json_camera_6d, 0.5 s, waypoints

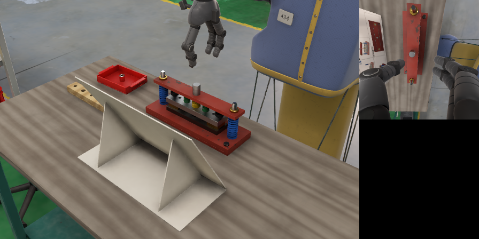R 71 -198 1232, 1 80 60, 67 -45 59, 70, tips 0 -47 177, 15 46 178, -15 46 178. Camera 1651, -1 -82 -58
{"arm": {"position": [0.071, -0.198, 1.232], "rotation": [-0.742, -0.394, 0.543, 0.671, -0.450, 0.589], "gripper": 0.070, "thumb": [0.000, -0.047, 0.177], "index": [0.015, 0.046, 0.178], "middle": [-0.015, 0.046, 0.178]}}

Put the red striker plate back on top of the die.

{"arm": {"position": [0.098, -0.250, 1.233], "rotation": [-0.742, -0.386, 0.548, 0.671, -0.436, 0.600], "gripper": 0.071, "thumb": [0.000, -0.047, 0.177], "index": [0.015, 0.046, 0.178], "middle": [-0.015, 0.046, 0.178]}}
